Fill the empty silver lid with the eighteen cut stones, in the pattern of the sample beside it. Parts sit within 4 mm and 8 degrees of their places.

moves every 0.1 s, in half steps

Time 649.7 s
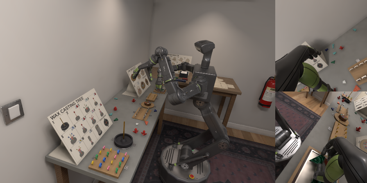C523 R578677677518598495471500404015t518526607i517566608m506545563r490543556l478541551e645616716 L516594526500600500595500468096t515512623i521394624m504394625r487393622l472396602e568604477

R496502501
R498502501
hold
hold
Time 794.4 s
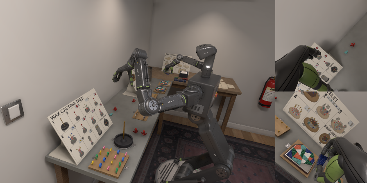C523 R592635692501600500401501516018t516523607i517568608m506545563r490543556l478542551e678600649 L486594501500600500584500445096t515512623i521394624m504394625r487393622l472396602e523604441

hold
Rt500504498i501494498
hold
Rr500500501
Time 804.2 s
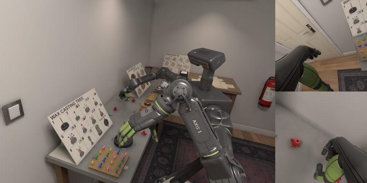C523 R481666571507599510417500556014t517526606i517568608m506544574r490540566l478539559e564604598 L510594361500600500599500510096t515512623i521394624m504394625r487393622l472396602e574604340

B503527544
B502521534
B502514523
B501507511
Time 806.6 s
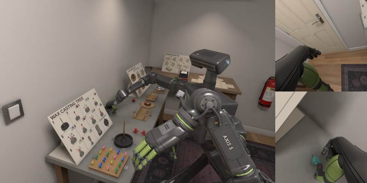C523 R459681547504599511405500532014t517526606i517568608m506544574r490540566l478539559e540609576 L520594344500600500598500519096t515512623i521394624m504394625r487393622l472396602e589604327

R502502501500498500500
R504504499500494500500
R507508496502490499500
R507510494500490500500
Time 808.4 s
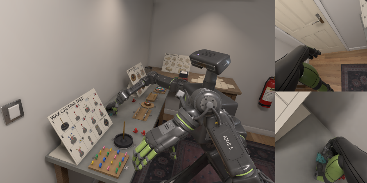C523 R460685546503599511403500526014t517526606i517568608m506544574r490540566l478539559e540609576 L520594344500600500598500519096t515512623i521394624m504394625r487393622l472396602e588604327

R502496501502500499500t500505500i500495500
R502496499
Ri500495500
Ri500495500
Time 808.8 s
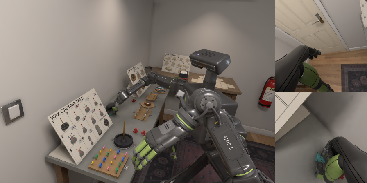C523 R460684546504599512403500526007t517531606i518563608m506544574r490540566l478539559e540609576 L520594344500600500598500519096t515512623i521394624m504394625r487393622l472396602e588604327

Rt500501500i500495500
Ri500500499
Rt500500499i500498498m500500499
Rt501501499m500500497r500500497l501500498
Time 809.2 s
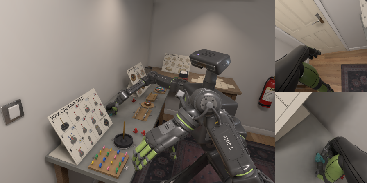C523 R460684546504599512403500526006t517531606i518561607m506544573r490540566l478539559e540609576 L520594344500600500598500519096t515512623i521394624m504394625r487393622l472396602e588604327

Rt501502499i501496499
Rm500500497r500500497l501500497
Rt500502499m500500497r500500497
Rm500500497l500500498
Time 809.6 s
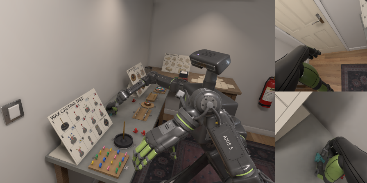C523 R460684546504599512403500526006t518531606i518561608m506544569r490540561l479539556e540609576 L520594344500600500598500519096t515512623i521394624m504394625r487393622l472396602e588604327

Rm500500497r500501497l500500498
R502500501t500503498i501495498m500500497l500501498
R502484501501502502500t500506497i501493497
R502464501501504502500i501492497m500501498r499501498l500501498
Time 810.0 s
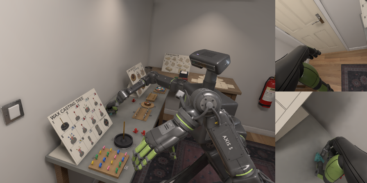C523 R460682546503599512404500527005t518532606i518561608m506544566r491541559l479540554e540608576 L520594344500600500598500519096t515512623i521394624m504394625r487393622l472396602e588604327

R504438501500510500500t500507497i501490496m500501498
R512420505500518500500i501491496m500501498r500501498l500501498
R534434517500520500500t500506497i501492496r500501498
R551462527500518500500t500504498i501494497m500500499
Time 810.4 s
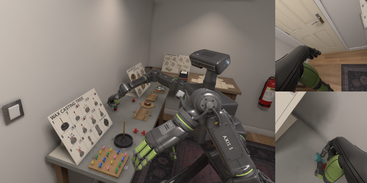C523 R465667548504599512408499539006t518532607i518560609m506545564r490542556l478541551e544605579 L520594344500600500598500519096t515512623i521394624m504394625r487393622l472396602e588604327

R550486527499514498500t500503498i501495497
R537496521499510498500t500502498i501496498m500500501r500500501l500500501
R522502510m500499502r500500502l500499502
R507502504500502500500t499501499i500497499m500499504r500499503l501499503
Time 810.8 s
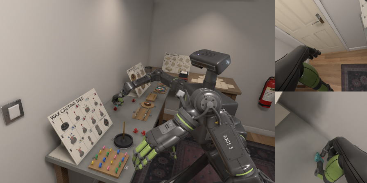C523 R471666552505599511410500544005t518532606i518561609m506544565r490542558l478541553e551605583 L520594345500600500598500519096t515512623i521394624m504394625r487393622l472396602e588604327

R502502499m500499504r500499503
Rt499500499m500500503r500499503l501499502
Rm500500502l500499502
Ri501498498m500500502r500500502
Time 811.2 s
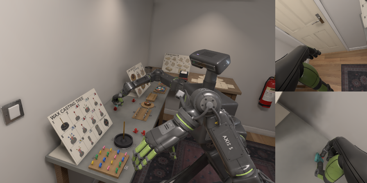C523 R471666552505599511410500545005t517531606i518560609m507544569r490541561l479540556e551605583 L520594344500600500598500519096t515512623i521394624m504394625r487393622l472396602e588604327

Ri501498498m500500502l500500501
R502502499t500502499i501497498m500500501
Rt500504499i500495498m500500499r500500499l500501499
Rt501506498i501493497m500500497r500500497l501501498
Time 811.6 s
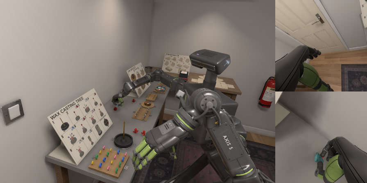C523 R471666552506599511410500544005t517532607i518560608m507544569r490541561l478540556e551605583 L520594344500600500598500519096t515512623i521394624m504394625r487393622l472396602e588604327

Rl501501498
Rt500505497m500500497r500500497l500501498
Rt500503498i501495498m500500497r500501498l500500498 B500498497
Ri501496498m500501498l500500499 B499493489
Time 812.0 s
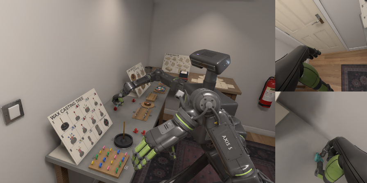C523 R472666553506599512411500545005t518532607i518560609m507544565r490542558l479541553e551605583 L519594345500600500598500519096t515512623i521394624m504394625r487393622l472396602e588604328

Rt499502498m500500501r500500501l500500501 B498486478
Rt499501499i500497498m500500503r500500502l500499502 B497479466
Rm500500504r500499503l500499502 B496472455
Rm500500503r500499503l501499502 B495465446
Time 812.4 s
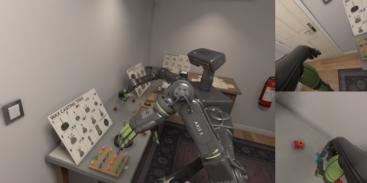C523 R483666578507599511417500555005t517532607i518560608m507544568r490541561l478540555e563605597 L506594367500600500600500507096t515512623i521394624m504394625r487393622l472396602e574604339

Rm500500503l501500502 B493460438
B492457432
Rm500500501 B492455427
B492453425
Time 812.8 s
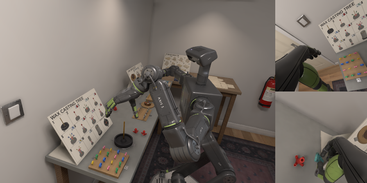C523 R512666622509599509430500572005t517532607i518560608m507544571r490541562l479540556e593605622 L489594410500600500599500486096t515512623i521394624m504394625r487393622l472396602e551604367

Rm500500499 B491452424
B491453425
B492455427
B493458433
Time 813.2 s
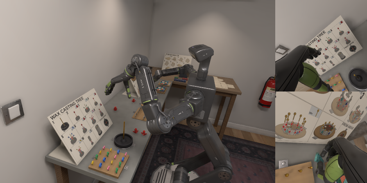C523 R552666660511599507448500586005t517532607i518560608m507544570r490541562l479540556e631605642 L482593459500600500593500464096t515512623i521394624m504394625r487393622l472396602e532604403

B493462439
B494467448
B496472456
B497479467
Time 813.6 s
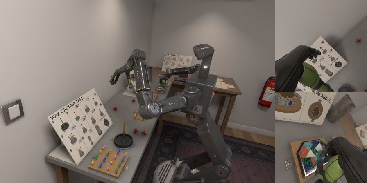C523 R584667681511599504462500593005t517532607i518560608m507544570r490541562l479540556e661605651 L484593493500600500587500450096t515512623i521394624m504394625r487393622l472396602e524604432

B498487479
B499495490
hold
hold
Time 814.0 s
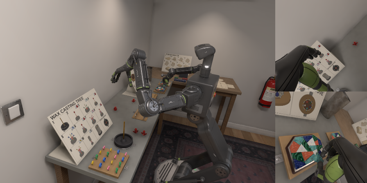C523 R588666682512599505464500593005t517532607i518560608m507544570r490541562l479540556e668605652 L483594497500600500585500448096t515512623i521394624m504394625r487393622l472396602e523604439

hold
hold
hold
hold
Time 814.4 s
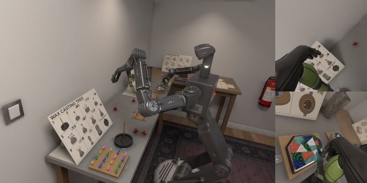C523 R589666683512599505465500593005t517532607i518560608m507544570r490541562l479540556e668605652 L484594498500600500585500448096t515512623i521394624m504394625r487393622l472396602e522604439

hold
hold
R504500513500508500500
R507502533500520500500
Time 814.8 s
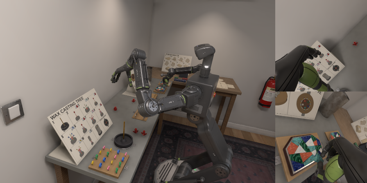C523 R589666685512599504469500595005t517532607i518560608m507544570r490541562l479540556e668605652 L484594497500600500585500448096t515512623i521394624m504394625r487393622l472396602e522604439

R509502554500532500500
R511504568500540500500
R511518566500544500500
R507532554501542502500
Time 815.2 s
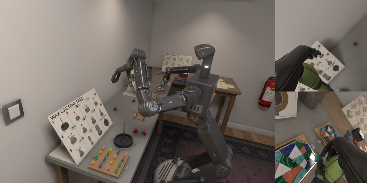C523 R591669699513599500499500600005t517532607i518560608m507544570r490541562l479540556e660606654 L484594498500600500585500448096t515512623i521394624m504394625r487393622l472396602e522604439

R504536530501532502500
R503534510502520499500
R502520499
R504506499500502500500
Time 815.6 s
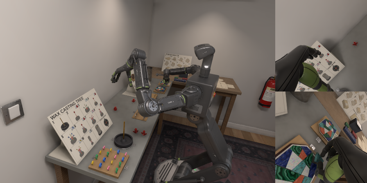C523 R591674702513599499512500599005t517532607i518560608m507544570r490541562l479540556e654608654 L484594498500600500585500448096t515512623i521394624m504394625r487393622l472396602e522604439

hold
hold
R499502498501500498500
R499502498500498492500
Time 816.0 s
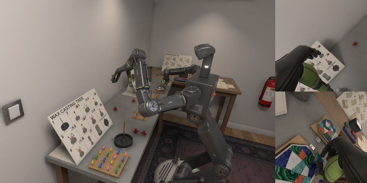C523 R592674702514599499512500599005t517532607i518560608m507544570r490541562l479540556e654608654 L484594498500600500585500448096t515512623i521394624m504394625r487393622l472396602e522604439

R500504500498498486500
R500504500499498482500
R502504499499498482500
R500504500499498482500e469492501
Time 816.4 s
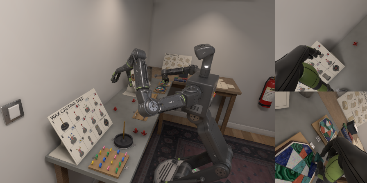C523 R592675702527596497510500599005t517532607i518560608m507544570r490541562l479540556e648608655 L484594498500600500585500448096t515512623i521394624m504394625r487393622l472396602e522604439

R502506499499498482500
R502506499
R502508499499500496500
R502508499
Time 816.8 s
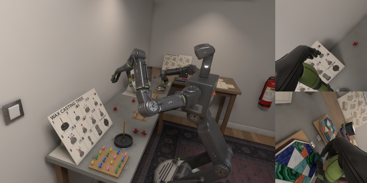C523 R592676702534594497510500600005t517532607i518560608m507544570r490541562l479540556e644608655 L484594498500600500585500448096t515512623i521394624m504394625r487393622l472396602e522604439

R501508498
R499506496
R496502495
R496500495
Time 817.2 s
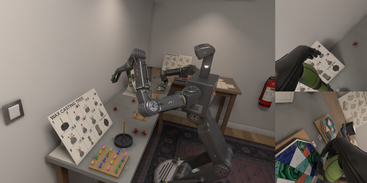C523 R592677701534594497510500600005t517532607i518560608m507544570r490541562l479540556e643608655 L484594498500600500585500448096t515512623i521394624m504394625r487393622l472396602e522604439

hold
hold
hold
R502502499
R502502501t500501499i500498499l500500499
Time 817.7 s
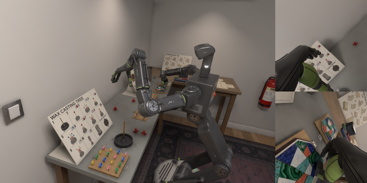C523 R592677701534594497509500600005t517532607i518560608m507544570r490541562l479540556e643608655 L484594498500600500585500448096t515512623i521394624m504394625r487393622l472396602e522604439

Ri500499500l500500499
Rt500499500i500501500l500500501
Rt500496500i500503500l500500501
Ri500504500
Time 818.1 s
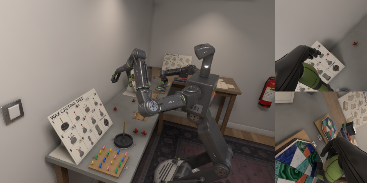C523 R592677701534594497509500600008t517529607i518562609m507544570r490541562l479540557e643608655 L484594498500600500585500448096t515512623i521394624m504394625r487393622l472396602e522604439

Rt500498500i499504499m500500502r500500502l500500501
Rm500500503
Rt500501500m500500503r500500502l500500502
Rm500500503r500500502
Ri500499500
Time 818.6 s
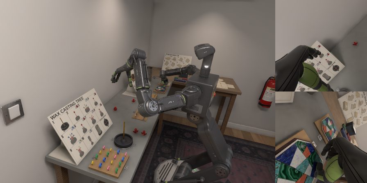C523 R592677701534594497510500600010t517529607i517565608m507543574r490540565l478540559e643608655 L484594498500600500585500448096t515512623i521394624m504394625r487393622l472396602e522604439

Rl500499501
R502498499501500502500t499494500i499506500
R501482498501500504500t499490500i499510500
R503460497500500508500t499491500
R507436496502500520500
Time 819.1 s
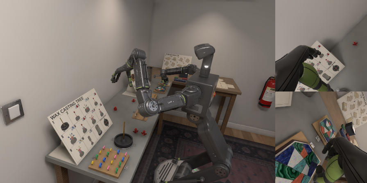C523 R592672701531595497509500600023t516520607i517574608m507543574r490540566l478539560e646607655 L484594498500600500585500448096t515512623i521394624m504394625r487393622l472396602e522604439

R509418493502500529500
R513420480503500532500
R515438465503500530500
R512466461503500524500
